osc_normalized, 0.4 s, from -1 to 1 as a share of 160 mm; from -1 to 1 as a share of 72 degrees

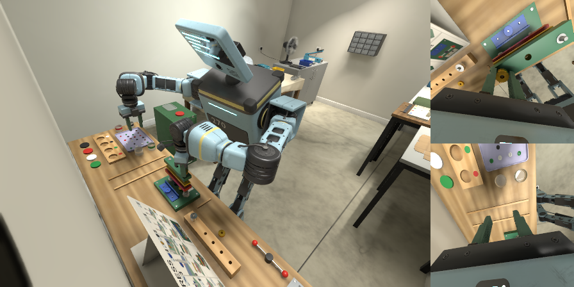R 414 -343 221, -1 -1 -100, -99 11 1, 46. L 414 38 170, -1 -1 -100, -79 -61 1, 25. Base. Camera 804 539 761, -62 -54 -58, -68 73 5

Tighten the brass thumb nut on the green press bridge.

[0.000, 0.000, 0.000, 0.000, 0.000, 0.000, 0.16, -0.001, -0.002, -0.001, 0.001, 0.004, 0.457, 0.27, 0.000, 0.000, 0.000]
